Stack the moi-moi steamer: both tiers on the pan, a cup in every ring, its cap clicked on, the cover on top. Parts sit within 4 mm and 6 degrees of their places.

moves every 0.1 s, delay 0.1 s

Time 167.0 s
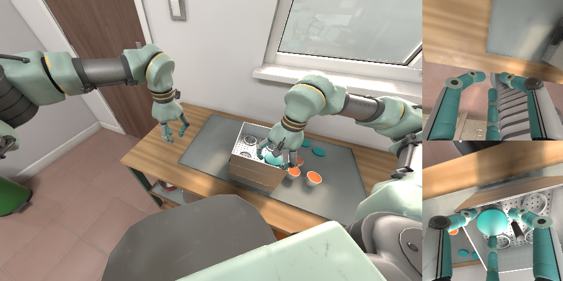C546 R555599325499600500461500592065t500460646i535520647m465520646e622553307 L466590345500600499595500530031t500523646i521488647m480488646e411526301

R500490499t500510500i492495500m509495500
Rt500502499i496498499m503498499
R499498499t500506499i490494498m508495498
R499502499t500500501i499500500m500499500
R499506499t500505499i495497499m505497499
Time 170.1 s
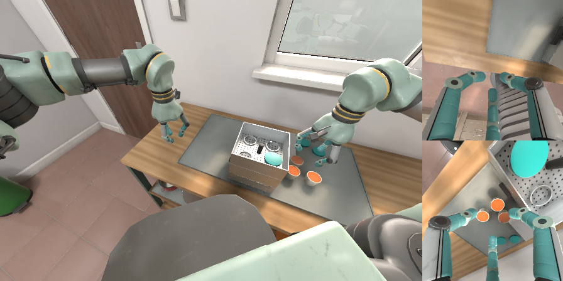C546 R589595324499600500512500599065t500460647i535520646m465520647e638550273 L465590345500600499595500530031t500523646i521488647m480488646e410526301

R532543498500521499500
R529545498501521499500e505504479
R528544498501521500500e504505482
R523540497501517500500e503505488
R518533498501513500500e502503493
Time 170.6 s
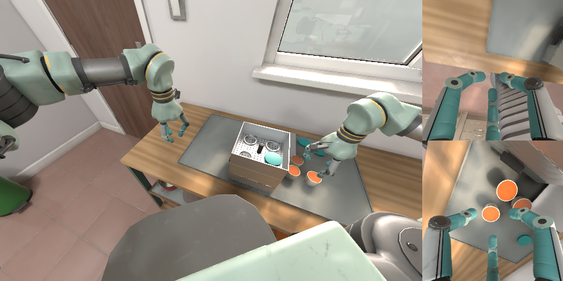C546 R602614324500600499542501591065t500460647i535520646m465520647e640551264 L465590345500600499595500530031t500523646i521488647m480488646e410526301

R510522498
R504512499
R500503499500501500500
hold
hold
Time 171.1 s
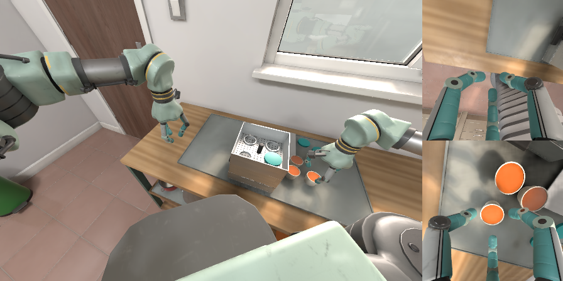C546 R606622323500600500550500587065t500460647i535520646m465520647e640551263 L465590345500600499595500530031t500523646i521488647m480488646e410526301

R499508498
R499518498
R499523498
R499520499t500504500i497498500m503498500
R499513499t500508500i494496500m506496500
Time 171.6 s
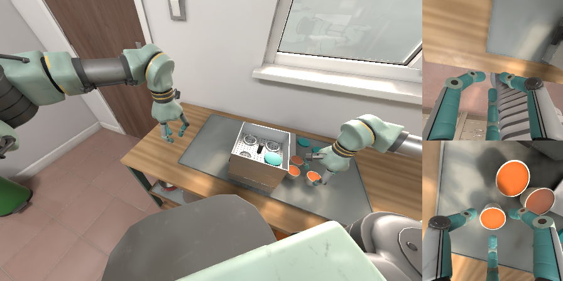C546 R606628323500600500550500587065t500460647i535520646m465520647e640552264 L465590345500600499595500530031t500523646i521488647m480488646e410526301

Rt500504499i495497499m505497499
Rt500503500i498499500m502499500
R499499499t500505500i496498500m504498500
Rt500504501
Rt500504500m504498500
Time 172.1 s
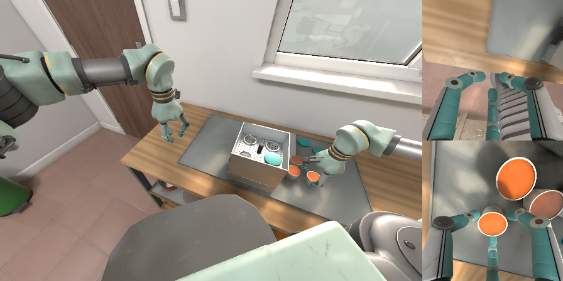C546 R606631323500600500550500587052t500467647i529517646m470517646e640552265 L465590345500600499595500530031t500523646i521488647m480488646e410526301

Rt500503499i497498499m504497499
Rt500508497i490494497m511493496
R500492499t500513495i484491494m517490493
R500479499t500513495
R494463499501502499500m516490494
R485451501501506499500
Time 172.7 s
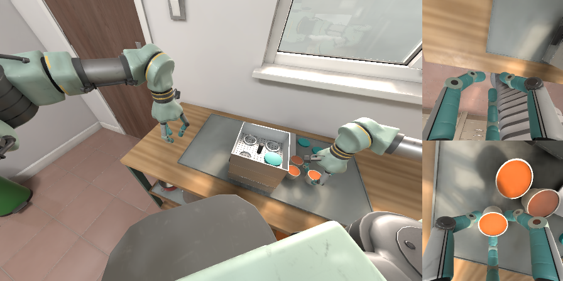C546 R605626323500600500551500586048t500469646i528516646m472517646e640551263 L465590345500600499595500530031t500523646i521488647m480488646e410526301

R475444502500509499500t500512496e499500513
R469442504500512500500e496502523
R466441504500513500500
R466442504500513500500
R466442503499513500500
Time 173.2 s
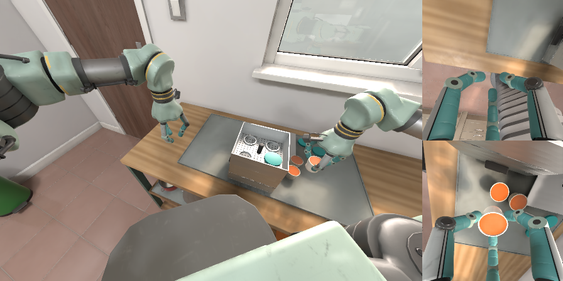C546 R594602325501600501564499577048t500469646i527516646m472517646e638551271 L465590345500600499595500530031t500523646i521488647m480488646e410526301

R465444503499513500500
R459453504500513500500
R452468506500513500500
R443482507500512500500
R438491508499513500500
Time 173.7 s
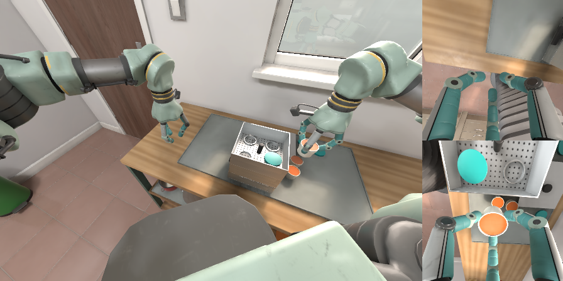C546 R575585328501600501577499563048t500469646i527516646m472517646e631548292 L465590345500600499595500530031t500523646i521488647m480488646e410526301

R435496508500513500500e460494560
R434497508500513500500
R434497508500513500500
R434497507500513501500
R440497507500512501500
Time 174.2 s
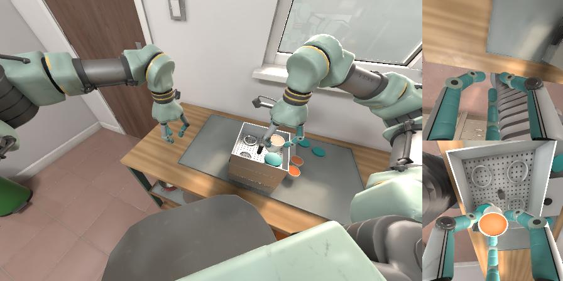C546 R548584332501600500588499547048t500469646i528516646m472517646e612547317 L466591345500600499595500530031t500523646i521488647m480488646e411526301

R449497505500510501500
R464498503501507500500
R480500501501504500500
R492501500
R498501499
